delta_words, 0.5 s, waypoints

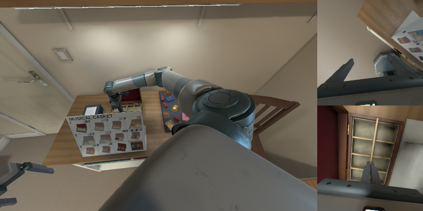R -297 713 489, 0 100 0, 9 0 -100, 4. L -548 579 7, 0 100 0, 64 0 76, 128. Base. Head -50 52. Camera 769, 0 79 61, 100 0 0

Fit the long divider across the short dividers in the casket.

R down 12 near 1 tipaway 0 close 4 L right 0 tipaway 0 B500500500
